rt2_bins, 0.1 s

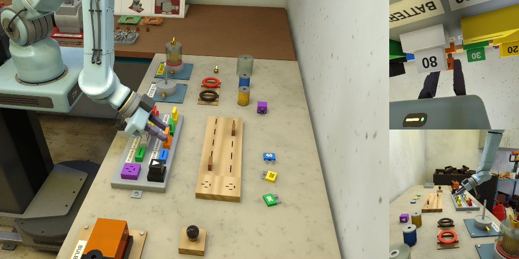R 529 -264 64, 78 0 -63, -1 100 -1, 27. Camera 709 -975 620, -11 79 -61, 99 14 0

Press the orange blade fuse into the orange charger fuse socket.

0 129 128 124 128 128 128 254
